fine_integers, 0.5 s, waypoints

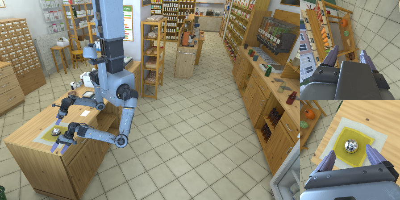R 452 -322 1034, 53 -22 -82, -38 -92 0, 94. L 591 72 1059, 74 -3 -67, -67 1 -74, 70. Base. Camera 719 1129 2050, -60 -59 -54, -71 70 2
45187,-32208,103425,28337,-5644,8950,9400,59113,7247,105935,-17085,17575,-7904,7040,0,0,0

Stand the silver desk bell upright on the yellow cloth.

45193,-32202,103581,28319,-5648,8937,9400,59089,7261,105932,-17086,17575,-7906,7040,-1,2,0
